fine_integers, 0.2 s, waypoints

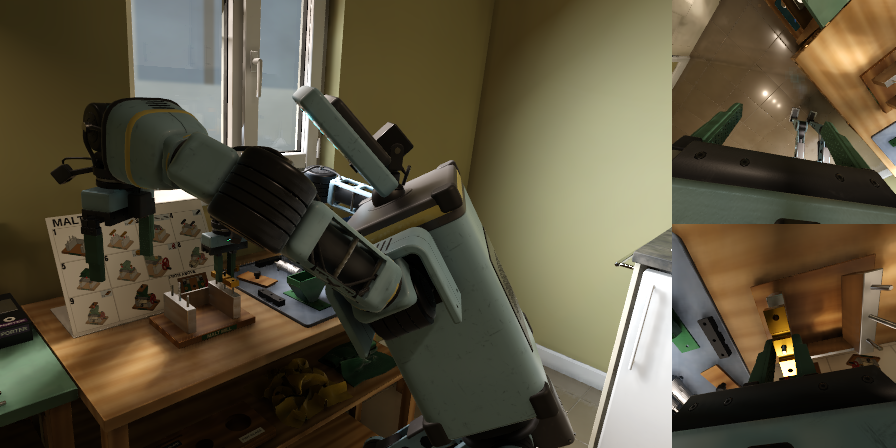R 560 -122 123, -1 1 -100, 54 84 0, 24. L 506 351 338, 0 0 -100, 0 -100 0, 110. Base. Camera 32 978 627, 20 -94 -28, -97 -23 7
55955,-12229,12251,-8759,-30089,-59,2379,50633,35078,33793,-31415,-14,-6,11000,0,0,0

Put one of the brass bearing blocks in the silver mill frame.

55906,-12239,10953,-8762,-30091,-71,1881,50608,35076,33804,-31414,-13,-8,11000,-13,-6,-1
